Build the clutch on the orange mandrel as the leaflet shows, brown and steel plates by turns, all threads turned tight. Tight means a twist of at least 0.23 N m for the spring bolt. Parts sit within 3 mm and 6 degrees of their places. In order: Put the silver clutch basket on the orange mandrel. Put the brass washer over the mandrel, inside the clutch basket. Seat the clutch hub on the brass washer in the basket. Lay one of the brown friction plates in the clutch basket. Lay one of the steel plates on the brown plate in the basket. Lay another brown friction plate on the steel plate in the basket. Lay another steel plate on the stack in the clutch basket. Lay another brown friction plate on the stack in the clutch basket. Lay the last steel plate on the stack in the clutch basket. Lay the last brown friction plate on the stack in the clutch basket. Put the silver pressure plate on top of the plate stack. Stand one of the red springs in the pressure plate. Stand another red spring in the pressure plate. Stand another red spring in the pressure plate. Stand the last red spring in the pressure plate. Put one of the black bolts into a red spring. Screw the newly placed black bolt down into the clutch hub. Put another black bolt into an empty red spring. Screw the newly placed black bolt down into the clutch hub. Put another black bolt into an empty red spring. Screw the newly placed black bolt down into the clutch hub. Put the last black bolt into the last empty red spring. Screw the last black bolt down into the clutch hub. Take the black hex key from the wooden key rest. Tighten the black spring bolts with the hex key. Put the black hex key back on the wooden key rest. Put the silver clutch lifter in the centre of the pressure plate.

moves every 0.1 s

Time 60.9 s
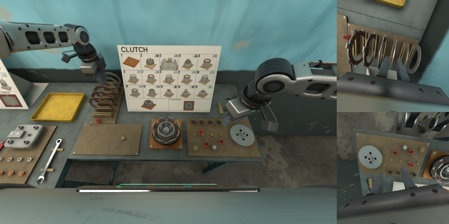C557 R554599303500600500405500468042e617528271 L418607364500600500502500600021e401524299 E500557

hold
hold
hold
L500500500500500500480
hold
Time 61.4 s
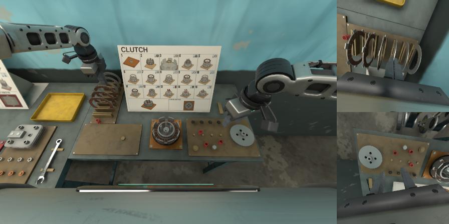C557 R554599303500600500405500468042e617528271 L418607364500600500502500600000e402525299 E500557

hold
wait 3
L500495500
L500489499
L501479499501501499500
L502471498503502498500
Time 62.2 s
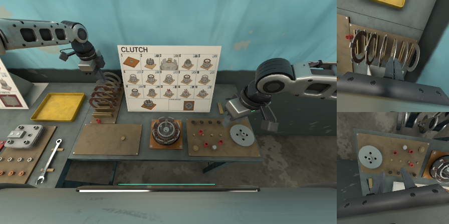C557 R554599303500600500405500467042e617528271 L418602363500600501503499600001e400522298 E500557

L503466496505505496500
L504464493508508494500e477479479
L507466490510510492500
L511470486510511492500
L516477481510511492500
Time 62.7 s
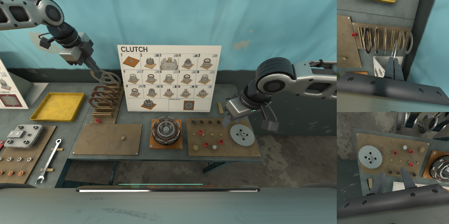C557 R554599303500600500405500467042e617528271 L421584359513598515517483597001e387513286 E500557

L521484476511511492500
L523488473511511492500
L524489472510512491500
L525491471510512491500
L525491471511511492500
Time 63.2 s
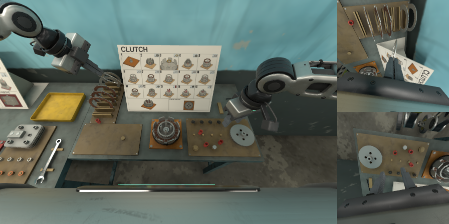C557 R554599303500600500405500467042e617528271 L434577344533590530532460586001e375515269 E500557

L525492471511511492500
L526495472510511491500
L527503475510511491500e493507482
L528510477511511492500
L529514478511512492500
